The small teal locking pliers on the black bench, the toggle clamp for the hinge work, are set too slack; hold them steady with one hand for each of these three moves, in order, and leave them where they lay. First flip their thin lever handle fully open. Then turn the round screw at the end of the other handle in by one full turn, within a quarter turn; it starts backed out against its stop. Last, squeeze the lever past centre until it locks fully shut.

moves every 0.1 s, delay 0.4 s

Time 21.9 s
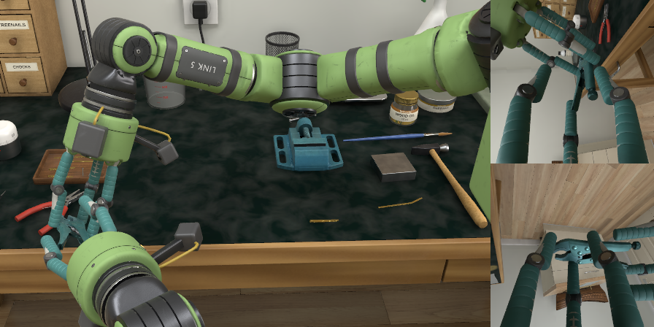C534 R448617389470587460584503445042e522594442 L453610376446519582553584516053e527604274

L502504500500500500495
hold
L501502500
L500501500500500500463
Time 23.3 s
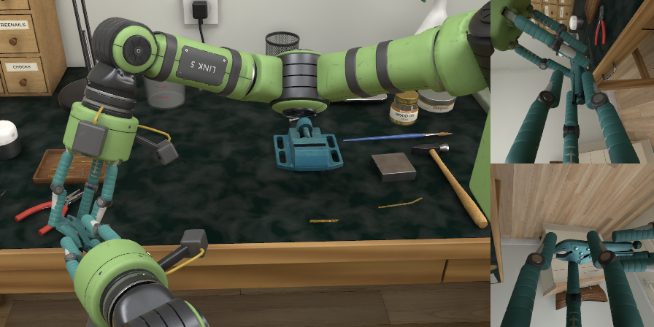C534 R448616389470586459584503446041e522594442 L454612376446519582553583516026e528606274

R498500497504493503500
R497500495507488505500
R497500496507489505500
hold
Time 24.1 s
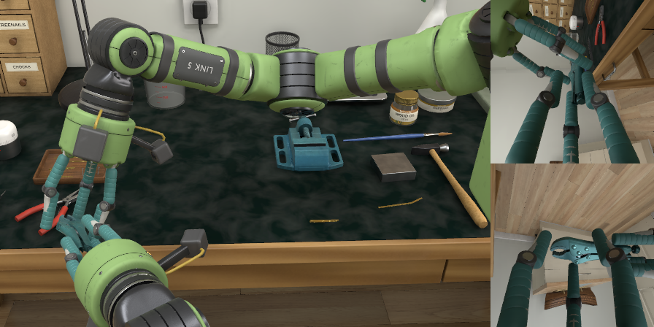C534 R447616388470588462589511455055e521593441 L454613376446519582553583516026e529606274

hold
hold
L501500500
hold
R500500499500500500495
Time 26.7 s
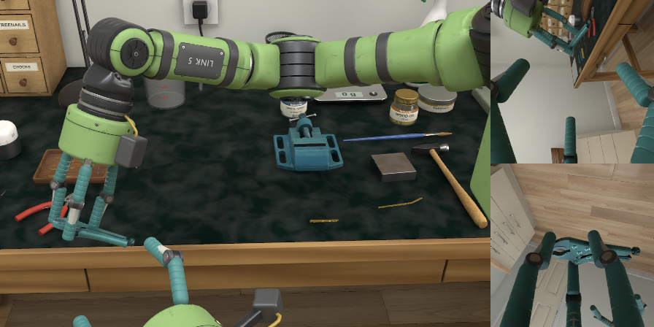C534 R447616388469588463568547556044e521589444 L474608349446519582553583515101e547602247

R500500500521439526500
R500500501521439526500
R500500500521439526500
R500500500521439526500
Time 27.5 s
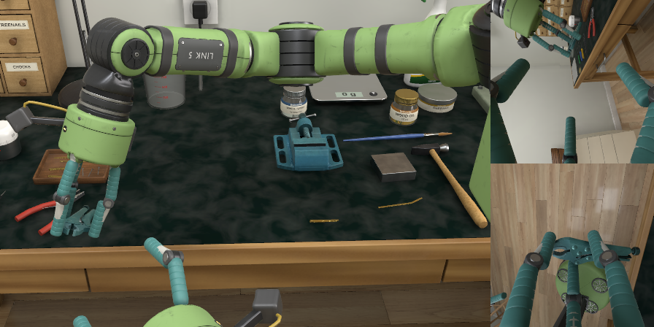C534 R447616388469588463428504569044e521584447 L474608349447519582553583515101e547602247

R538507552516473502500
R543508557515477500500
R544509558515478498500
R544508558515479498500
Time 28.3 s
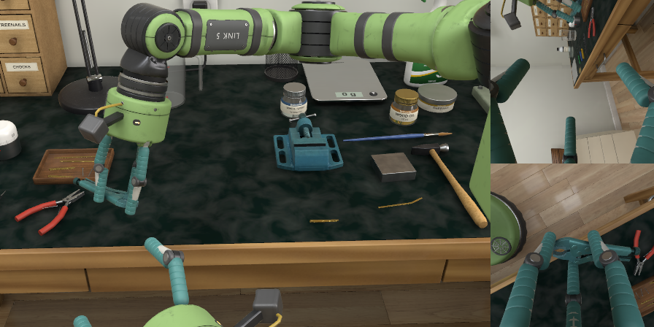C534 R462619409478594473405473483044e534579463 L474608349447519582553583515101e547602247

R540523554512478494500
R536534549512477494500
R528547538511477493500
R520554526510479493500
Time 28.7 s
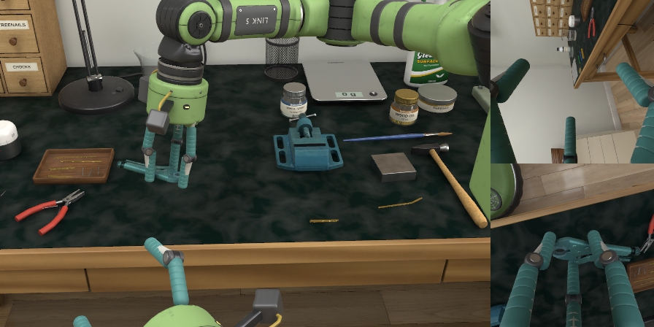C534 R475622426486598483411480460044e543577470 L474608349447519582553583515101e547602247

R511549514507485495500
R505538507
R501524502
R501514501
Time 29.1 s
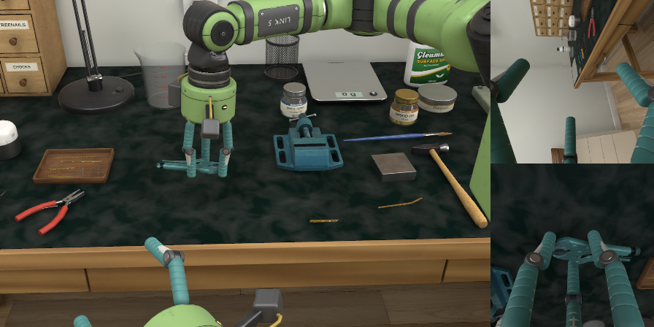C534 R488634443496600495425494434044e553576476 L474608349447519582553583515101e547602247

R500507500
hold
hold
R500500499500500500522
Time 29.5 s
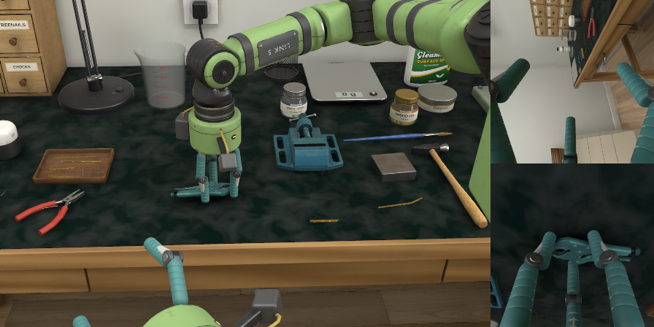C534 R490646445500600500432500427044e552579475 L474608349447519582553583515101e547602247

hold
hold
hold
hold
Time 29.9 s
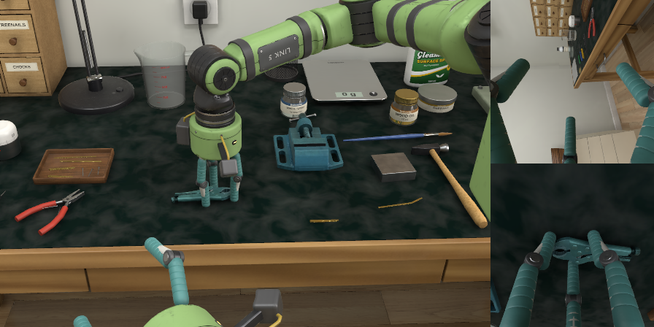C534 R490647446500600500432500427044e552579475 L474608349447519582553583515101e547602247

R500492501
R500478501500500500536
R501466500502500504500
R502459499504500511500
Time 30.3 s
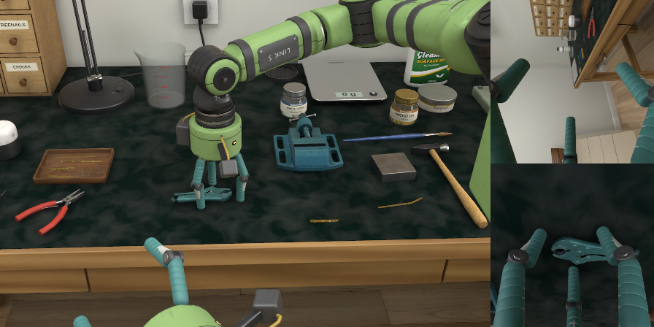C534 R490647445500600500432500427066e552579475 L474608349447519582553583515101e547602247

R506458497507500516500
R509457496508500519500
R512458495509500520500
R514460494508500521500
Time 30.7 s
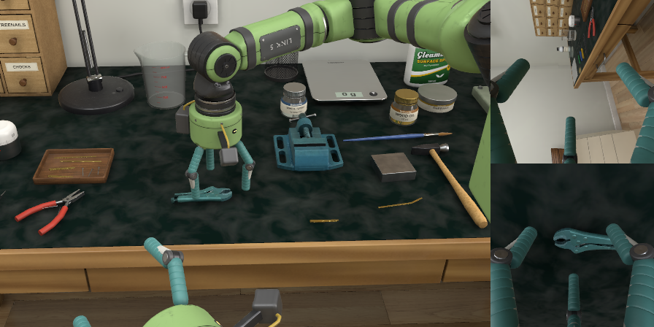C534 R490640445498600501432499427098e553578476 L474608349447519582553583515101e547602247

R512468495507500517500
R509481496
R504492498
R501498500500500501500
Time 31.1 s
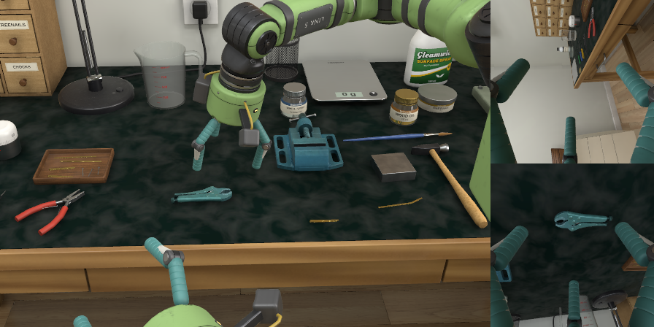C534 R493627444477597510433492427102e561571479 L474608349447519582553583515101e547602247

hold
hold
hold
hold
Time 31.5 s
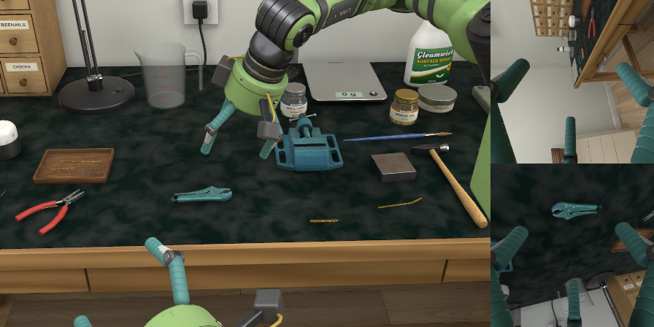C534 R495620443465593515434487426102e567567481 L474608349447519582553583515101e547602247

hold
hold
hold
hold
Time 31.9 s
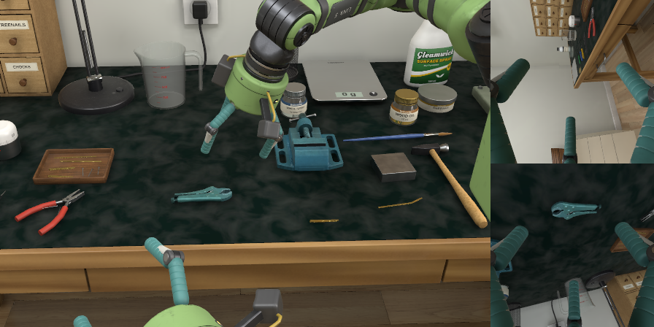C534 R496620443465593514434487426102e568567481 L474608349447519582553583515101e547602247

hold
hold
hold
hold
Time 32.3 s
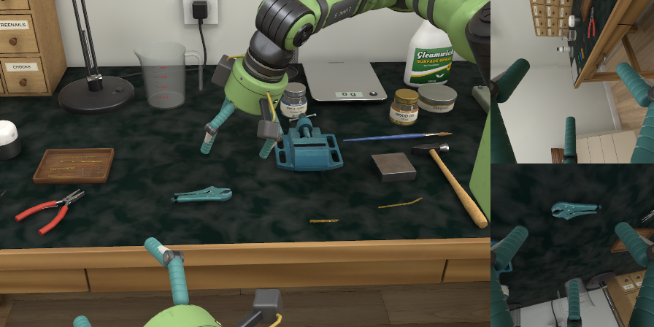C534 R496620443465593514434487426102e568567481 L474608349447519582553583515101e547602247

hold
hold
hold
hold
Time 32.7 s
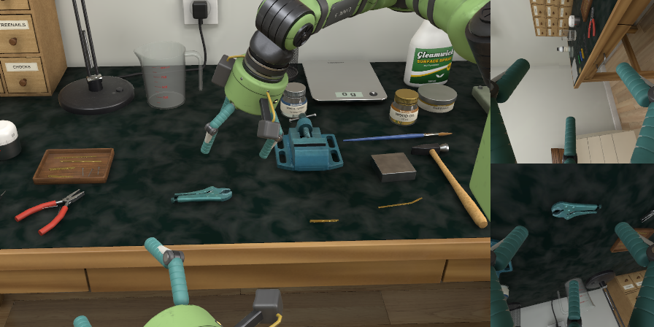C534 R496620443465593514434487426102e568567481 L474608349447519582553583515101e547602247

done
